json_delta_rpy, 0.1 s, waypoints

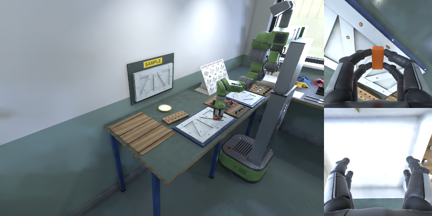R 149 -600 130, 0 0 -100, 0 100 0, 126, tips 18 -74 147, 18 74 147, -18 74 147, -18 -74 147. L 112 606 95, 0 0 -100, -60 80 0, 21, tips 19 18 145, 18 -19 145, -18 -19 145, -18 18 146. Base. Camera -385 1633 809, 62 -59 -51, -69 -72 0

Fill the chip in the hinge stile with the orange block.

{"right": {"position": {"x": -0.3, "y": 0.2, "z": 0.2}, "index": {"index_x": 0.0, "index_y": -0.1, "index_z": 0.0}}, "left": {"position": {"x": -3.3, "y": -0.4, "z": -4.0}, "rotation": {"roll": 0.0, "pitch": 0.0, "yaw": 5.9}, "grip": 0.05, "thumb": {"thumb_x": -0.3, "thumb_y": -23.7, "thumb_z": -11.9}, "index": {"index_x": -1.0, "index_y": 35.1, "index_z": -19.9}, "middle": {"middle_x": -1.0, "middle_y": 34.9, "middle_z": -19.0}, "ring": {"ring_x": -1.0, "ring_y": -34.2, "ring_z": -18.0}}, "base": {"forward": 0.6, "left": -0.6, "turn_left": 0.0}}
